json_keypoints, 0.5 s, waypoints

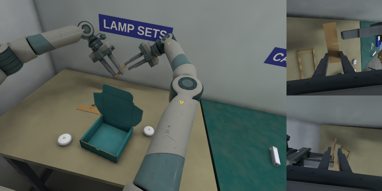R 807 -67 191, 0 76 -65, 0 -65 -76, 24. L 741 -29 164, 0 -64 -77, -1 -77 64, 39. Camera 85 -230 585, 77 5 -63, 17 -98 13
{"right": {"points": [807.1, -158.8, 268.9, 807.1, -53.0, 208.1, 807.1, -81.5, 174.5]}, "left": {"points": [740.2, 48.3, 256.2, 740.4, -51.4, 183.1, 740.7, -5.9, 145.1]}}

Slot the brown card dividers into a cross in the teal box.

{"right": {"points": [805.2, -126.6, 239.5, 806.0, -20.4, 179.6, 805.3, -48.5, 145.8]}, "left": {"points": [740.3, 48.3, 256.1, 740.5, -49.7, 181.6, 740.8, -7.5, 146.4]}}
